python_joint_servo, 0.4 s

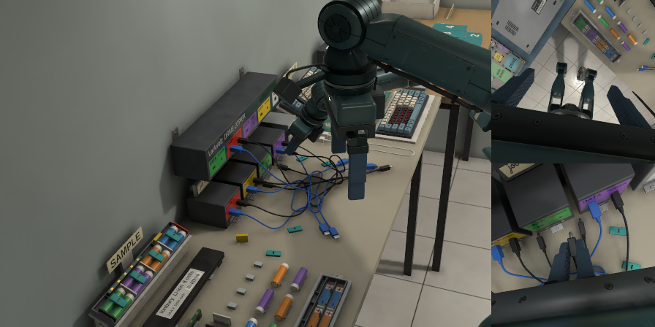R joints 67 88 -76 92 66 -59 50, 459 -602 88, 40 -30 -87, -62 -79 -1, 11. L joints 148 10 -126 59 -32 105 -142, 454 102 466, 0 0 -100, 0 -100 0, 110. Torso joints 328. Base. Camera 602 806 915, -1 -85 -52, -100 6 -7
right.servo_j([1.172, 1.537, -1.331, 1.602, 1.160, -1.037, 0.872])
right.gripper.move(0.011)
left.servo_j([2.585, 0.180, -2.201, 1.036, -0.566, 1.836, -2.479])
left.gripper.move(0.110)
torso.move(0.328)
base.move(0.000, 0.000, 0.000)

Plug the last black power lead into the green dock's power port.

right.servo_j([1.119, 1.449, -1.355, 1.426, 1.260, -0.871, 0.593])
right.gripper.move(0.000)
